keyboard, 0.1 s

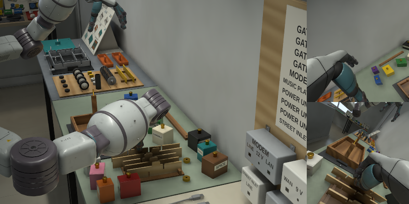R -70 790 1433, -3 99 10, -28 -10 95, 0, tips 22 48 153, 34 68 155, 9 68 154. L -208 476 1914, 0 100 0, -95 0 -32, 119, tips 22 14 152, 34 -129 154, 9 -130 154. Base. Camera 1708, -1 40 92, 100 2 0

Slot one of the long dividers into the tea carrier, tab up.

R> r10
